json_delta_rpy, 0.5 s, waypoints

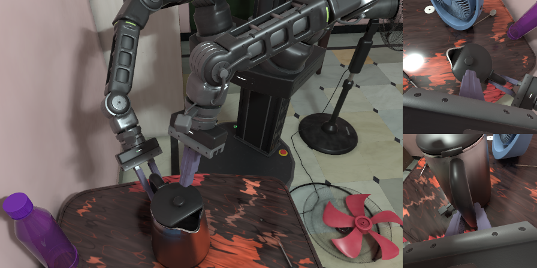R 674 136 101, 18 68 -71, 96 -26 0, 23. L 669 244 259, 34 2 -94, 1 -100 -2, 0. Camera 949 522 807, -53 -45 -72, -64 77 0

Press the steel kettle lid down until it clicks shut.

{"right": {"position": {"x": -0.1, "y": 0.5, "z": -0.1}, "rotation": {"roll": 0.1, "pitch": 0.2, "yaw": 0.0}, "grip": 0.00}, "left": {"position": {"x": 5.8, "y": 23.1, "z": -41.6}, "rotation": {"roll": 0.1, "pitch": -0.1, "yaw": 0.0}}}
